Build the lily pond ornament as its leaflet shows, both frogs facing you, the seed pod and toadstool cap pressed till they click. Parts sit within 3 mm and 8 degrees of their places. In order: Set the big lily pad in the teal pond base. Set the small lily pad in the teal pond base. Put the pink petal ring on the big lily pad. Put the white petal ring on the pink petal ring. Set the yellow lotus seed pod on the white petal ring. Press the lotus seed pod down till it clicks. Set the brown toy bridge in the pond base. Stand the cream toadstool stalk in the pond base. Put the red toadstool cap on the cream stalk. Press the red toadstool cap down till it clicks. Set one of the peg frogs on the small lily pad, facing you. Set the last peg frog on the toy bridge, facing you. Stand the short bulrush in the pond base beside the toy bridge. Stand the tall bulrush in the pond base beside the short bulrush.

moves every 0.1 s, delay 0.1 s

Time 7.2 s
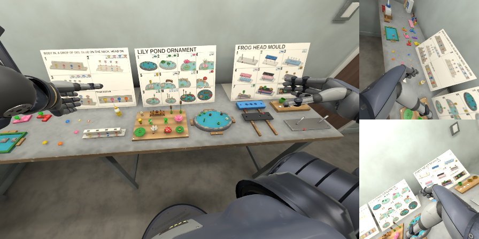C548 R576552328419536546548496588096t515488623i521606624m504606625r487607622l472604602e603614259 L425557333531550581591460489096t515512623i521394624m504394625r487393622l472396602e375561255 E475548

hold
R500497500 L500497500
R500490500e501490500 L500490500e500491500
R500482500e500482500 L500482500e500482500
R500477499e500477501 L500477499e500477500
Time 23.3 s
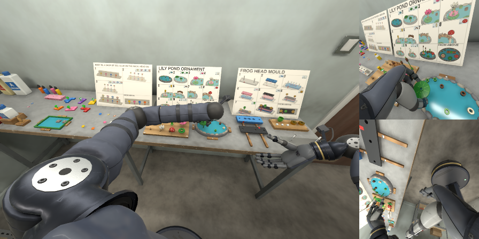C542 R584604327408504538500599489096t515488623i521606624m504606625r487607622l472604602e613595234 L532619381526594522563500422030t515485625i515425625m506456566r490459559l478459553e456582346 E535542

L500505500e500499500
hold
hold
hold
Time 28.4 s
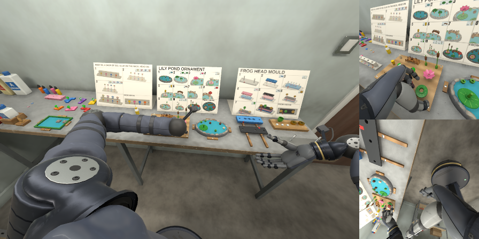C542 R584604327408504538500599489096t515488623i521606624m504606625r487607622l472604602e613595234 L501625374538587532563500422040t515491624i515416625m506456574r490460566l479461559e419580338 E535542

L500510501t500494500i500506500m500500498r500500499l500500499
L499511501t500497500i500503500m500500501r499500500l500500501
L500509500t500497500i500503500m500500501l500501500
L500505500t500494500i500506500m500500498r500500498l500500498
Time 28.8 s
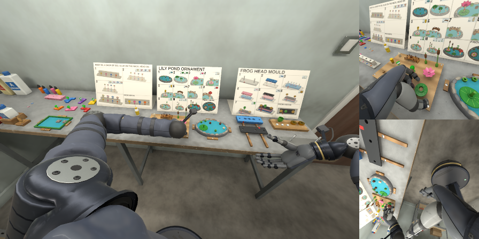C542 R584604327408504538500599489096t515488623i521606624m504606625r487607622l472604602e613595234 L501629374538587532563500422034t515487624i515420625m506456574r490460566l479461559e419581337 E535542

Lt500499500i500502500m500500499r501500500l501500500
Li500498500m500500501r500500501l500500501
Lm500500502
Lt500496500i500505500
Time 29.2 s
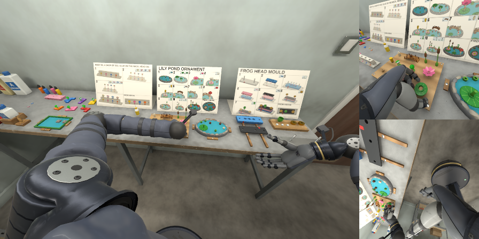C542 R584604327408504538500599489096t515488623i521606624m504606625r487607622l472604602e613595234 L501629374538587532563500422033t515486624i515420625m506456574r490460566l479461559e419581337 E535542

Li500505500
Lt500495500i500505500
Lt500496500i500505500
Lt500496500i500505500
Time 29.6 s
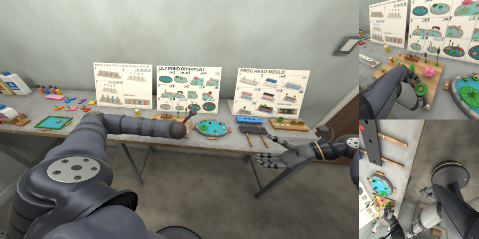C542 R584604327408504538500599489096t515488623i521606624m504606625r487607622l472604602e613595234 L501629374538587532563500422024t515481624i515426625m506456574r490460566l478461560e419581337 E535542

Lt500496500i500505500
Lt499500500i500501500
Lt500496499i501505499m500500498r500500499l501500499
L500499500t500495499i500506499m500500497r500500497l501500497
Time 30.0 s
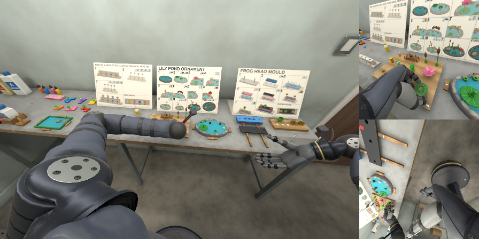C542 R584604327408504538500599489096t515488623i521606624m504606625r487607622l472604602e613595234 L501629374538587532563500422022t515480625i515429626m506456574r490460566l478461559e419581337 E535542

L501493499500502499500t500493499i500507499m500500497
L503488498500504499500m500500497r500500497l500500497
L507488496500508500500m500500497r500500497l500500498
L510491495500513500500m500500497l500499498
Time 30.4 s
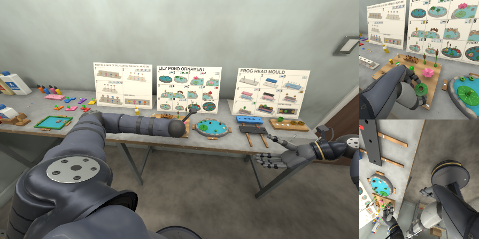C542 R584604327408504538500599489096t515488623i521606624m504606625r487607622l472604602e613595234 L502626373541587529558500419021t515479624i515429626m506456570r490460562l479461556e418580337 E535542

L513494496500517500500t501494499m500500497r500499498
L514495496500518500500e491490499
L515496496500519500500e493490499
L515497497500519500500t500494499r500499498l500500499e494492499
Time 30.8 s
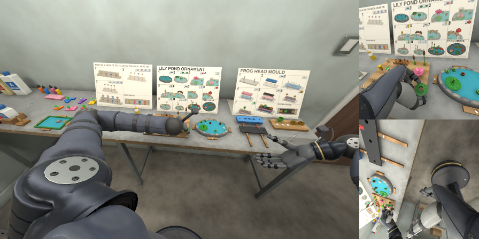C542 R584604327408504538500599489096t515488623i521606624m504606625r487607622l472604602e613595234 L509623371547587517535500406021t516479624i515429626m507456567r490459560l478460555e415576336 E535542

L516498498500519500500
L516499498500518499500
L516498500500518499500
L516499500500518500500
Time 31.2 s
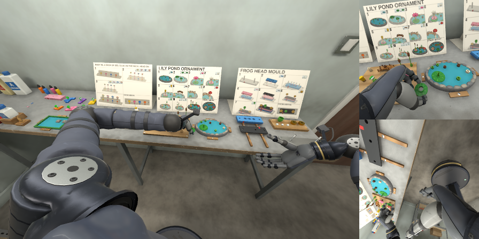C542 R584604327408504538500599489096t515488623i521606624m504606625r487607622l472604602e613595234 L516623370550587504508500400021t515479624i515429626m507456567r490459559l478460554e413574336 E535542

L517499500500519500500
L517500500499519500500
L517499501500518500500
L517499501500518499500
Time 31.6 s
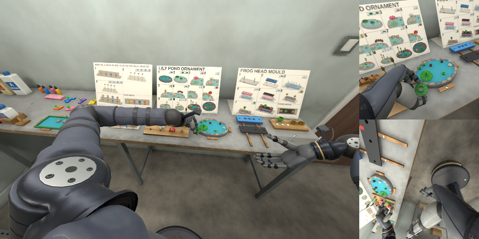C542 R584604327408504538500599489096t515488623i521606624m504606625r487607622l472604602e613595234 L523622369548587490480500402021t515479624i515429626m507456567r490459559l478460554e415573338 E535542

L517499502500519499500
L517499502500519500500
L517500503500518500500e513494508
L517500503500518500500
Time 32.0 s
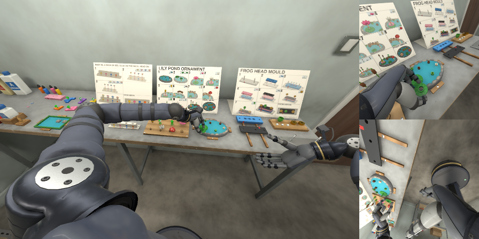C542 R584604327408504538500599489096t515488623i521606624m504606625r487607622l472604602e613595234 L530623370544587476453499412021t515479624i515429626m507456567r490459559l478460554e419572340 E535542

L517500504500518500500
L518500504500519500500
L518500505501519500500
L517500505501518500500
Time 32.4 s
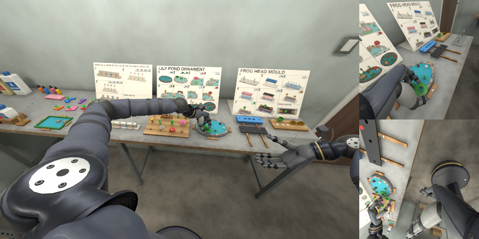C542 R584605327408504538500599489096t515488623i521606624m504606625r487607622l472604602e613595234 L538623371536587465431500428021t515479624i515429626m507456567r490459559l478460554e428572344 E535542

L517500505500518500500
L517500505500518500500
L516501505500518499500
L515501506500516499500
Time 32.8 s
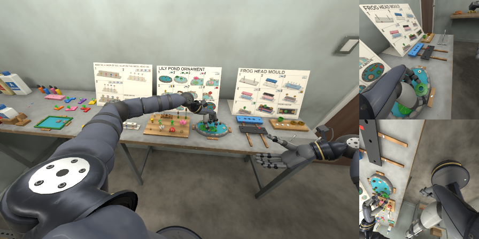C542 R584605327408504538500599489096t515488623i521606624m504606625r487607622l472604602e613595234 L545623373526586457414500449021t515479624i515429626m507456567r490459559l478460554e440576347 E535542

L514502506501511500500
L513503505501507500500
L508505503
L503506502
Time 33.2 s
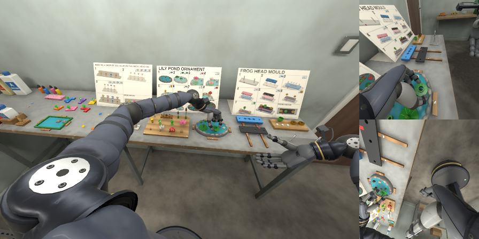C542 R584605327408504538500599489096t515488623i521606624m504606625r487607622l472604602e613595234 L550624376521587454409500459021t515479624i515429626m507456567r490459559l478460554e450578347 E535542

L500505501
hold
hold
hold
hold
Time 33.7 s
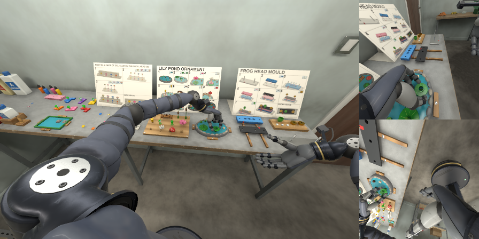C542 R584604327408504538500599489096t515488623i521606624m504606625r487607622l472604602e613595234 L550626376521587455409500459021t515479624i515429626m507456567r490459559l478460554e450578347 E535542

L499501499501500499500
hold
L500502499501500498500
L500503499502500498500e496499500
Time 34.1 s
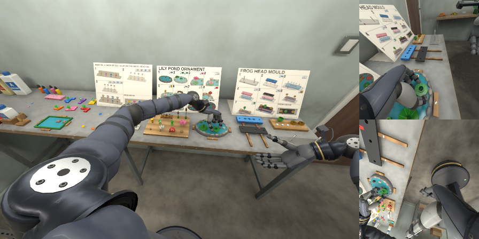C542 R584604327408504538500599489096t515488623i521606624m504606625r487607622l472604602e613595234 L550626376522587456409502459021t515479624i515429626m507456567r490459559l478460554e449579347 E535542

L499506499
L500506501t499494499
L500505500
hold
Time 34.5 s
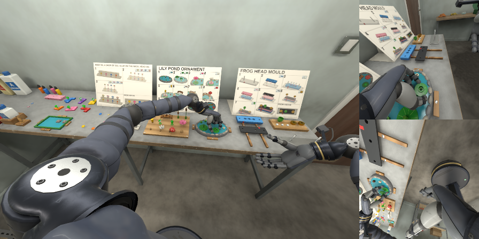C542 R584604327408504538500599489096t515488623i521606624m504606625r487607622l472604602e613595234 L550628376523587457409504459021t515479624i515430626m507456567r490459559l478460554e449579347 E535542

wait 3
Lt500497500i501503500
Lt500501500i500501500
Lt500502500i500499500
Lt500503500i500497500
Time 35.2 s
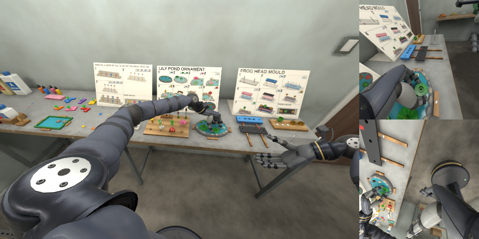C542 R584604327408504538500599489096t515488623i521606624m504606625r487607622l472604602e613595234 L550628376523587457409504459022t516480624i515429626m506456567r490459559l478460554e449579347 E535542

Lt499504500i500496500
Lt499509500i500491500m500500502r500500502l500500501
Lt499510500m500500504r500501504l501501503
Lt498510500i500496500m500500505r500501504l501502503
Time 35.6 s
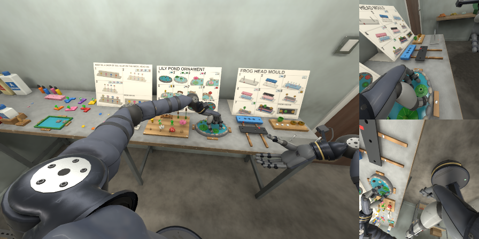C542 R584604327408504538500599489096t515488623i521606624m504606625r487607622l472604602e613595234 L550628376523587457409504459030t516484624i515422626m506456568r490459560l478460554e449579347 E535542

Lm500500505r500501504l501501503
Lt498505500r500500502
Lr500500502l500500502
Lr500500502
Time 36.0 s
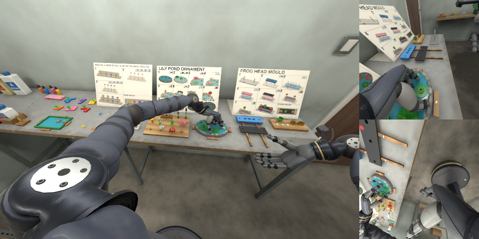C542 R584604327408504538500599489096t515488623i521606624m504606625r487607622l472604602e613595234 L550628376523587457409504459037t516490624i515420626m506456574r490460565l479461558e449579347 E535542

L499498500t498502500
L499492500
L497487500500497500500t498501500l500499501
L494484498500493501500t500496500
L489485497500488502500t501495500
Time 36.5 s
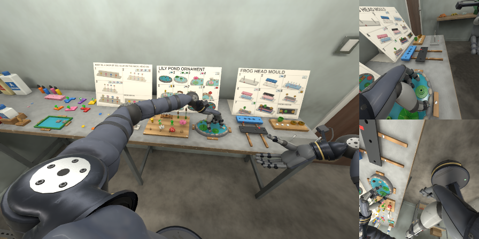C542 R584605327408504538500599489096t515488623i521606624m504606625r487607622l472604602e613595234 L549625375524587457410503456039t514492624i515420626m506456574r490460566l479461559e445577347 E535542

L483487498501484502500
L480491498501483502500
L479493499500483502500
L478496500500482502500
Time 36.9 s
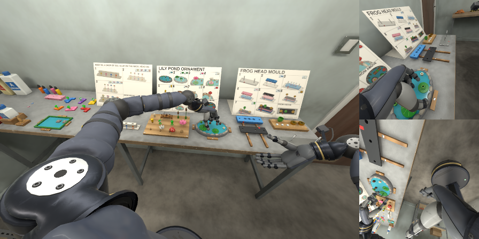C542 R584604327408504538500599489096t515488623i521606624m504606625r487607622l472604602e613595234 L542620375530589465422501437034t515487624i515420626m506456574r490460566l479461560e433570346 E535542

L478497501500482502500
L478497502500482502500e478490494
L478498503500482502500e481492494
L479499503500483502500e484495494
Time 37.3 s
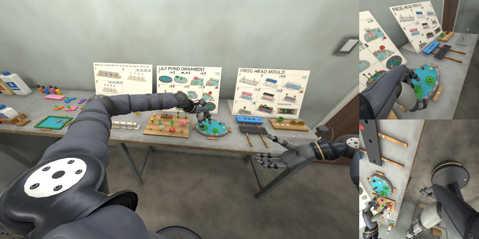C542 R584604327408504538500599489096t515488623i521606624m504606625r487607622l472604602e613595234 L532618376536590474442499418034t515487624i515420626m506456574r490460566l479461560e423566343 E535542

L479499504500483502500e486497494
L479499505500482502500
L479499506501482503500
L480500507501482503500
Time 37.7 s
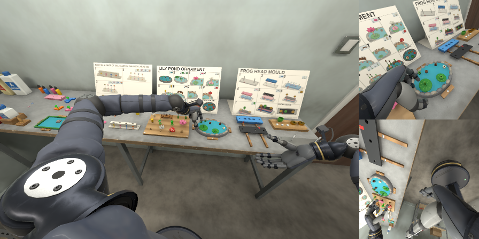C542 R584605327408504538500599489096t515488623i521606624m504606625r487607622l472604602e613595234 L523618378539591484466499406034t515487624i515420626m506456574r490460566l479461560e418566341 E535542

L480501508500482502500
L481501508500483502500
L481500509501483502500
L481501509501482502500
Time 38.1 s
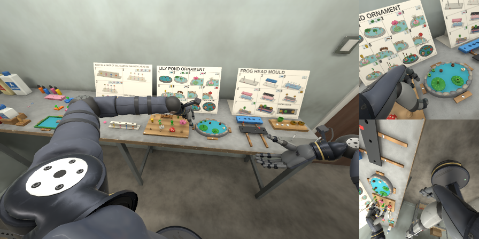C542 R584605327408504538500599489096t515488623i521606624m504606625r487607622l472604602e613595234 L515618382538592495491499400034t515487624i515420626m506456574r490460566l479461560e415566339 E535542

L482502510500482503500
L484503510500483503500
L485503510500484502500
L487505509500487502500e503499502
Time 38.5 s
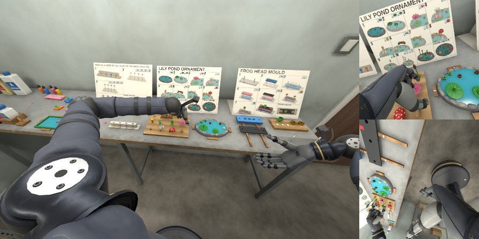C542 R584605327408504538500599489096t515488623i521606624m504606625r487607622l472604602e613595234 L507619387535593506518499402034t515487624i515420626m506456574r490460566l479461560e416567340 E535542

L489507509501492501500
L492509507501496501500
L496510503
L499506501
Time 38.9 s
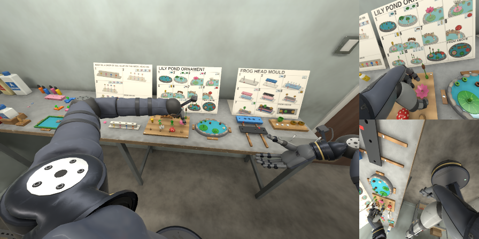C542 R584605327408504538500599489096t515488623i521606624m504606625r487607622l472604602e613595234 L502623390533594510528500404034t515487624i515420626m506456574r490460566l479461560e416567340 E535542

L500503500
hold
hold
hold
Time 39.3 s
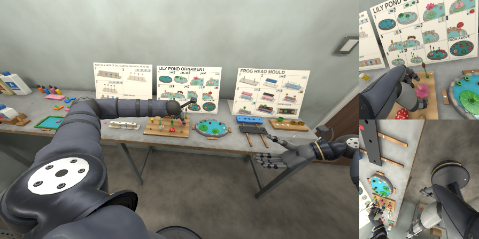C542 R584605327408504538500599489096t515488623i521606624m504606625r487607622l472604602e613595234 L502624390533594510528500404034t515487624i515420626m506456574r490460566l479461560e416567340 E535542

hold
L500504500
L500508500
L500510500
L501508500
L501505500
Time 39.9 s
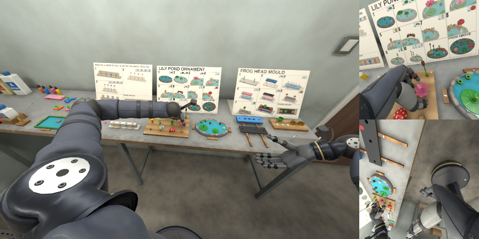C542 R584605327408504538500599489096t515488623i521606624m504606625r487607622l472604602e613595234 L502627390533594510528500404034t515487624i515420626m506456574r490460566l479461560e417569340 E535542

hold
hold
hold
Lt500496500i500506499
hold
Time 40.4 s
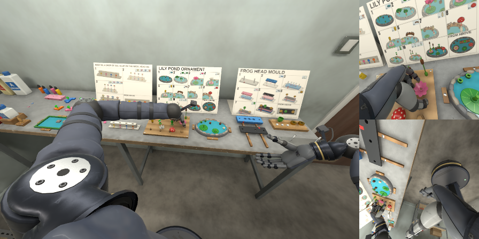C542 R584605327408504538500599489096t515488623i521606624m504606625r487607622l472604602e613595234 L503628390533594510528500404032t515486624i515421626m506456574r490460566l479461560e417569340 E535542

Lt500496500i500506500
Lt500496500i500504500
Lt500496500i500505500
Lt500496500i500505500
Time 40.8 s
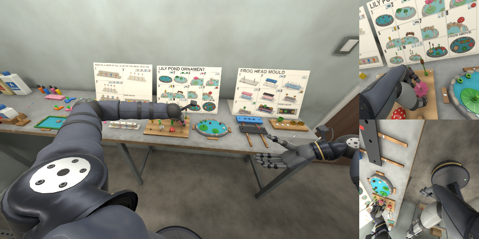C542 R584605327408504538500599489096t515488623i521606624m504606625r487607622l472604602e613595234 L503628390533594510528500404024t515481624i515427625m507456574r490460566l479461560e417569340 E535542

Lt500496500i501500500
Lt500499500i500499500
Lt500496499i500506499r500500499l500500499
Lt500495499i500509499m500500497r500500497l500500497
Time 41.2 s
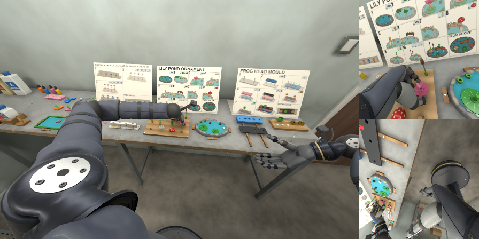C542 R584605327408504538500599489096t515488623i521606624m504606625r487607622l472604602e613595234 L503628390533594510528500404022t515479624i515428626m507456574r490460566l478461560e417569340 E535542

L500496499
L501488499i501507499m500500497r500500497l501500497
L509482497t501495499m500500497r500500497l501499498
L522480493t501496499i501505499m500500497l500499498
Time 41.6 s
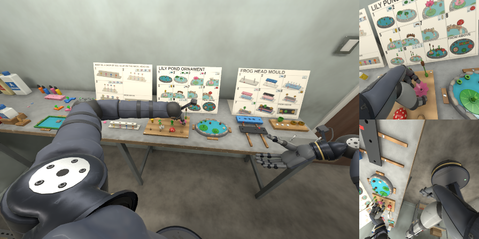C542 R584605327408504538500599489096t515488623i521606624m504606625r487607622l472604602e613595234 L504624390533594510528500404021t515479624i515430626m507456570r490460562l479460556e418568340 E535542

L535483490r500499498e527499513
L543487488e537501515
L545492487i500504499e541503514
L542495487
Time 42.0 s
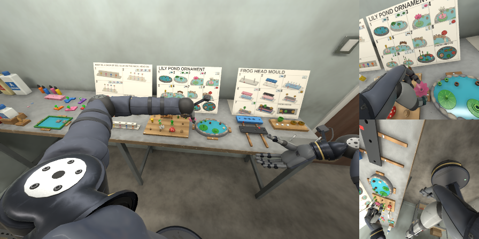C542 R584604327408504538500599489096t515488623i521606624m504606625r487607622l472604602e613595234 L521618385533594510528500404022t515480624i515430625m507456568r490459560l478460555e432568346 E535542

L534497490
L525500492
L515504495
L506506498
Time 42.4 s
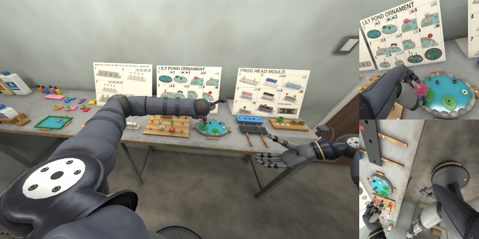C542 R584604327408504538500599489096t515488623i521606624m504606625r487607622l472604602e613595234 L532618382533594510528500404022t515480624i515430625m507456568r490459560l478460555e443570348 E535542

L501506500
hold
hold
hold
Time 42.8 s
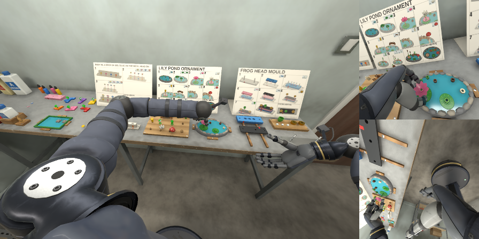C542 R584604327408504538500599489096t515488623i521606624m504606625r487607622l472604602e613595234 L533619382533594510528500404022t515480624i515430625m507456568r490459560l478460555e443571348 E535542

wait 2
L500501500499500499500
L500503500499500498500
L499505500
L499506500
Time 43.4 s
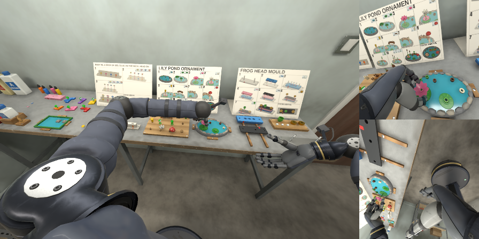C542 R584604327408504538500599489096t515488623i521606624m504606625r487607622l472604602e613595234 L533620382534593509528499404022t515480624i515430625m507456568r490459560l478460555e443572348 E535542

L500508500
L500510500t499495500
L500511500
L500510500
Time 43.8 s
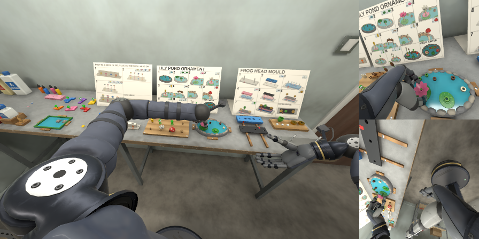C542 R584604327408504538500599489096t515488623i521606624m504606625r487607622l472604602e613595234 L533624382534593509528499404022t515480624i515430625m507456568r490459560l478460555e443574347 E535542

L500507500
hold
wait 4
Lt501497499i501503499
Lt500499500i500501500
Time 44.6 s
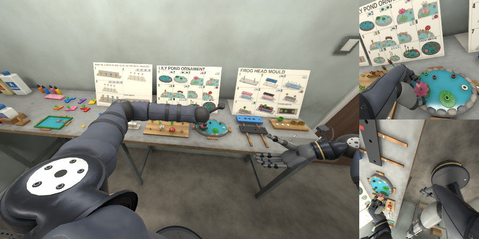C542 R584604327408504538500599489096t515488623i521606624m504606625r487607622l472604602e613595234 L533626382534593509528499404022t514480624i515429625m507456568r490459560l478460555e443574347 E535542

Lt500501500i500499500
Lt500502500i500498500
Lt500503500i500497500
Lt500504500i500496500
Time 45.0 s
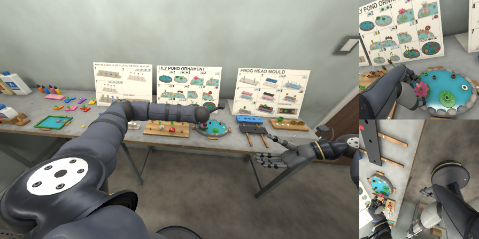C542 R584604327408504538500599489096t515488623i521606624m504606625r487607622l472604602e613595234 L533626382534593509528499404025t514482624i515427625m507456568r490459560l478460555e443574347 E535542

Li500495500m500500503r500500502l500500502
Lm500500505r500501503
hold
Lt501500500m500500503r500500502l500500502
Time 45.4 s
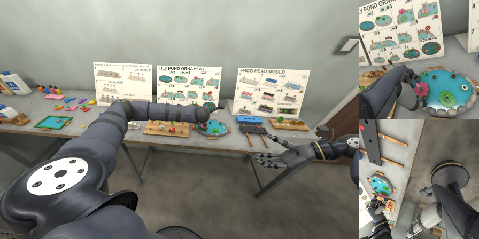C542 R584604327408504538500599489096t515488623i521606624m504606625r487607622l472604602e613595234 L533626382534593509528499404030t514485624i515422625m507457572r490460563l478460557e443574347 E535542

Lr500500502
Lr500500502
L500498500r500500502l501501502
L499494500m500500501
L497489500
